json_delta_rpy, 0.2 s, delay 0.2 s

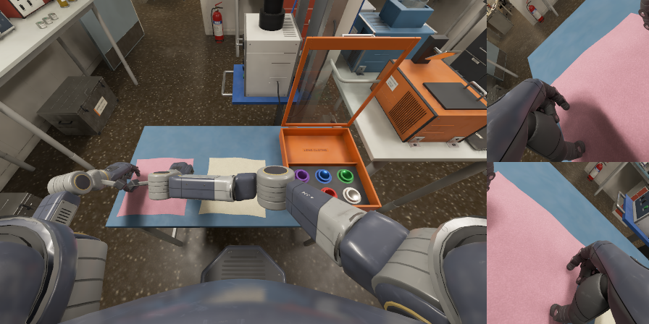R 413 246 19, 0 0 -100, 100 9 0, 39, tips 15 10 124, 15 84 126, 6 44 74, -10 40 66, -21 39 60. L 412 440 18, -1 0 -100, -100 9 1, 35, tips 15 -12 125, 15 -80 125, 6 -43 74, -10 -40 66, -21 -39 59. Base. Head 0 58. Camera 102 3 665, 53 0 -85, 0 -100 0

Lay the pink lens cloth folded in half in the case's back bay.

{"right": {"position": {"x": -0.2, "y": -0.5, "z": -1.0}}, "left": {"position": {"x": -0.1, "y": -0.1, "z": -1.1}, "grip": 0.41}}
